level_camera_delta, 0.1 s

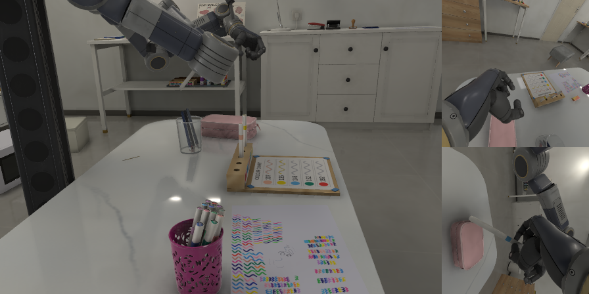R -65 143 1274, 64 73 22, -30 -3 95, 1, tips 17 35 106, 19 57 108, 6 45 63, -10 43 56, -22 42 51. L 82 127 1275, -22 65 -73, -97 -11 20, 14, tips 17 -27 106, 17 -67 108, 7 -44 74, -10 -40 66, -21 -39 60. Base. Camera 404, -1 33 95, 100 3 0

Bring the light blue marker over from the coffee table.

R529475490516515485499t500505498i501494497m500500500r500500500l500500500 L501493494497499502501t500501500i500499500m500500500r500500500l500500500
